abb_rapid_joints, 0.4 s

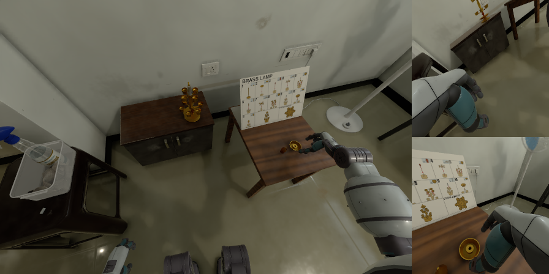R joints 15 35 19 99 33 -44 47, 587 -592 480, 32 31 -90, 70 -72 0, 51, tips 21 9 153, 22 107 155, 8 54 93. L joints -22 14 9 116 21 -23 -4, 200 339 336, -1 0 -100, -100 0 1, 45, tips 21 -25 153, 30 -91 154, 6 -91 154. Torso joints 280. Base. Head -7 58. Camera 246 -8 1214, 53 -6 -85, -12 -99 0
T_ROB_R: MoveAbsJ [15.2,34.8,18.9,99.4,32.9,-43.8,47.2], vmax, fine, tool0;
T_ROB_R: g_MoveTo 51.3;
T_ROB_R: Set_thumb [21.4,9.2,153.4];
T_ROB_R: Set_index [21.6,107.3,154.8];
T_ROB_R: Set_middle [8.2,54.3,92.9];
T_ROB_L: MoveAbsJ [-22.1,14.5,9.2,116.1,21.0,-22.8,-4.3], vmax, fine, tool0;
T_ROB_L: g_MoveTo 45.5;
T_ROB_L: Set_thumb [21.3,-25.0,152.7];
T_ROB_L: Set_index [29.8,-90.7,154.5];
T_ROB_L: Set_middle [5.8,-91.2,154.2];
Set_torso [280.3];
Set_base [0.0,0.0,0.0];
Set_head [-7.0,58.1];

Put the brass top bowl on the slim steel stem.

T_ROB_R: MoveAbsJ [18.7,32.2,15.8,95.9,29.5,-42.1,47.1], vmax, fine, tool0;
T_ROB_R: g_MoveTo 51.5;
T_ROB_R: Set_thumb [21.4,8.9,153.4];
T_ROB_R: Set_index [21.6,107.5,154.8];
T_ROB_R: Set_middle [8.1,54.4,92.4];
T_ROB_L: MoveAbsJ [-22.2,14.5,9.2,116.1,21.0,-22.7,-4.3], vmax, fine, tool0;
T_ROB_L: g_MoveTo 45.6;
T_ROB_L: Set_thumb [21.4,-24.8,152.8];
Set_base [0.1,0.0,0.0];
Set_head [-6.8,58.1];
